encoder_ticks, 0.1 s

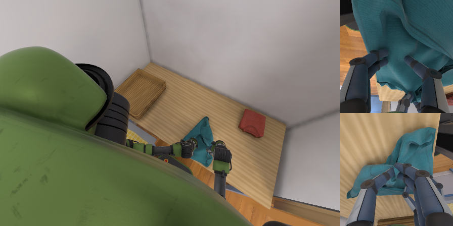R joints -19 -24 115 -13 -54 -145, 362 -127 70, 0 14 -99, -99 15 2, 0, tips 0 -9 146, 12 4 146, -12 5 147. L joints -54 -19 102 -35 -54 -103, 307 -31 20, 4 -24 -97, 100 8 2, 33, tips 0 26 146, 12 -25 146, -12 -25 147. Torso joints 738. Base. Camera 83 34 924, 38 25 -89, 55 -84 0
1835,1774,3361,1895,1434,393,0,0,-9,146,12,4,146,-12,5,147,1434,1835,3208,1651,1434,875,33,0,26,146,12,-25,146,-12,-25,147,738,0,0,2048

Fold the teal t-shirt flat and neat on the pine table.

1852,1778,3368,1908,1427,370,0,0,16,132,12,-12,138,-12,-16,136,1433,1834,3202,1643,1441,883,34,0,27,145,12,-26,148,-12,-25,147,738,0,0,2048
